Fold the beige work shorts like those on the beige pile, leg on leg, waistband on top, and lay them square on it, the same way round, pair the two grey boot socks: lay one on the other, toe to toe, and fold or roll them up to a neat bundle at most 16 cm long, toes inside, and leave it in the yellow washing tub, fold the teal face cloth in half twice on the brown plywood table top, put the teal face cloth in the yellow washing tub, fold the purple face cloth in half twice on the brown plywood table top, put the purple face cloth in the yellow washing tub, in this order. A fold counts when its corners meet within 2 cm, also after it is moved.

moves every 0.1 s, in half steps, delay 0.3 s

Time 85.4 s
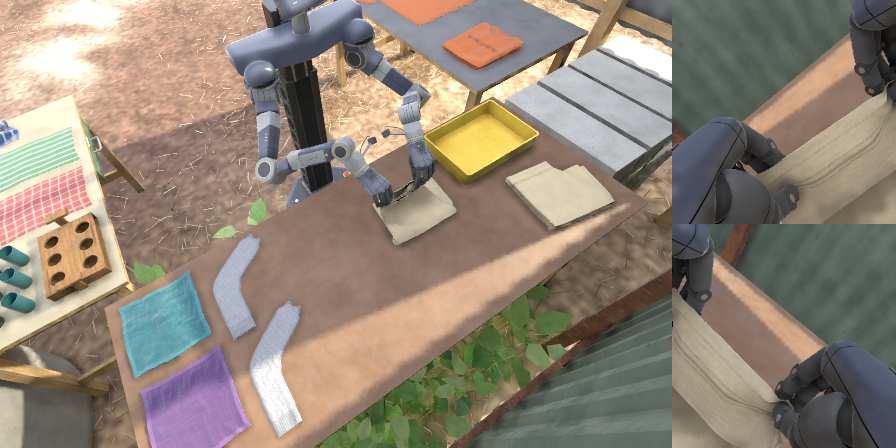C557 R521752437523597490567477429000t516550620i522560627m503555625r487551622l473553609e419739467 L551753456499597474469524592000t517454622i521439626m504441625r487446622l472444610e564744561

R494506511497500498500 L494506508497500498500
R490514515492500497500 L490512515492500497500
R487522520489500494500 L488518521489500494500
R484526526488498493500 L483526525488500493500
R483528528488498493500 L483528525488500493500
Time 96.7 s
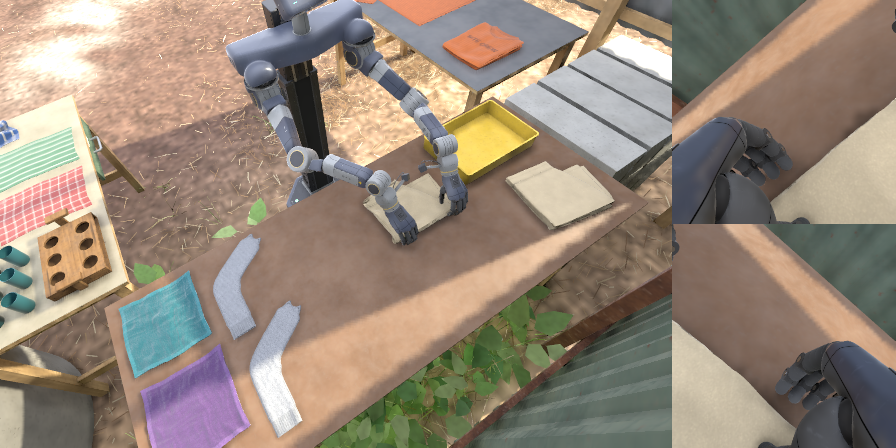C557 R539779417506600504564499423046t515516625i521577626m504577625r487577621l472580609e449732472 L580779442494600496460501592045t515483624i521423625m504423625r487423622l472421610e558738544

R497508500 L499510502
R499508502 L497510500
R499510502 L498508499501500498500
R497508500 L499506502
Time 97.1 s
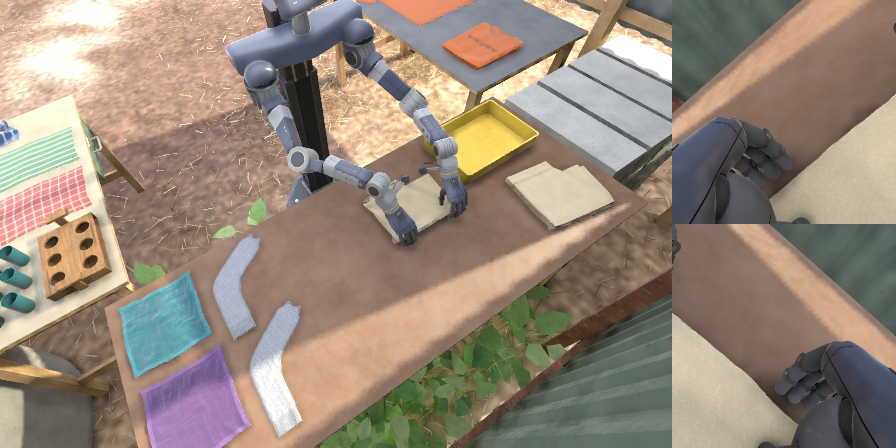C557 R539781417506600504564499423046t515516625i521577626m504577625r487577621l472580609e449733473 L581781441494600496460501592045t515483624i521423625m504423625r487423622l472421610e558738544

L499502502
R498500503500502500500
Re504492498
hold
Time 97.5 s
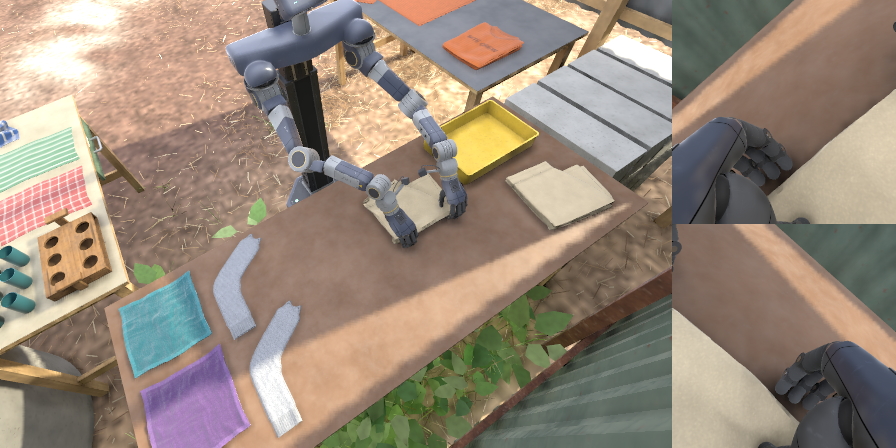C557 R539783416506600503564499423046t515516625i521577626m504577625r487577621l472580609e450733473 L581783441494600496460501592045t515483624i521423625m504423625r487423622l472421610e557738544

R497500500
hold
L498500503t500501500
L499504502
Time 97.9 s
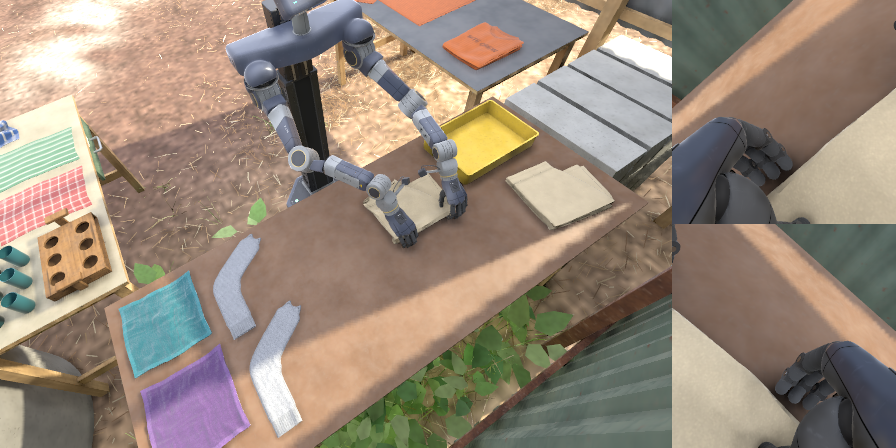C557 R539783417506600504563499423046t515516624i521577626m504577625r487577621l472580609e450732473 L581783441494600497460501592045t515483624i521423625m504423625r487423622l472421610e557738544

R497502500 L499506502
L499506502
R498502503 L499506502
L498506503
R499504502 L498508503
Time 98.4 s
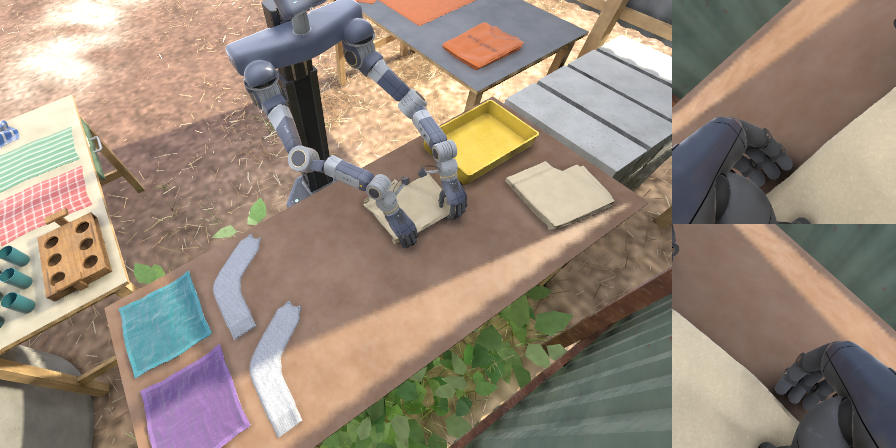C557 R539783416506600504563499423046t515516624i521577626m504577625r487577621l472580609e450732473 L581784441494600497460501592045t515483624i521423625m504423625r487423622l472421610e557738544

hold
R499504502
L499508502
hold
